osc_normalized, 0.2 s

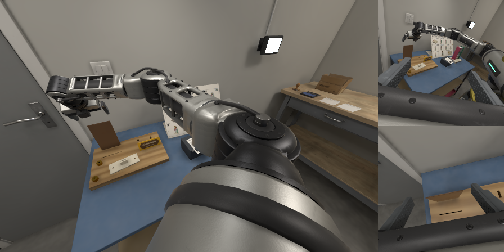R 674 -345 258, 49 -40 -78, -63 -77 0, 110. L 375 247 496, 7 -98 -16, -99 -8 7, 110. Base. Head -66 37. Camera 76 -79 558, 33 -73 -60, -91 -41 0

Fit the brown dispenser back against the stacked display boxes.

[0.020, -0.020, -0.110, -0.010, -0.012, 0.000, -0.99, 0.000, 0.000, 0.000, 0.000, 0.000, 0.000, -1.00, 0.000, 0.000, 0.000, 0.000, 0.000]
